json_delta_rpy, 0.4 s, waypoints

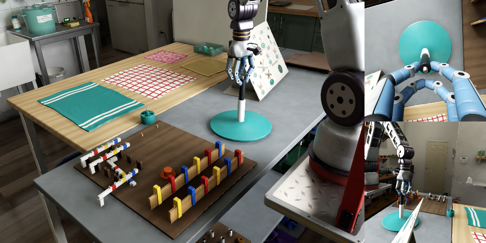R 674 -206 1053, -1 0 -100, 18 98 0, 14, tips 18 -14 146, 18 15 146, -18 4 142, -18 -5 142. Base. Camera 78 735 1499, 60 -63 -49, -74 -67 -4

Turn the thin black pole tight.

{"arm": {"position": {"x": -9.1, "y": -12.9, "z": 0.9}, "rotation": {"roll": -0.2, "pitch": -0.4, "yaw": -53.2}, "grip": 0.00, "thumb": {"thumb_x": 0.0, "thumb_y": 32.4, "thumb_z": -19.7}, "index": {"index_x": 0.0, "index_y": -45.8, "index_z": -31.7}, "middle": {"middle_x": 0.0, "middle_y": -33.5, "middle_z": -25.3}, "ring": {"ring_x": 0.0, "ring_y": 33.5, "ring_z": -24.3}}, "base": {"forward": 0.0, "left": -0.2, "turn_left": 0.0}}
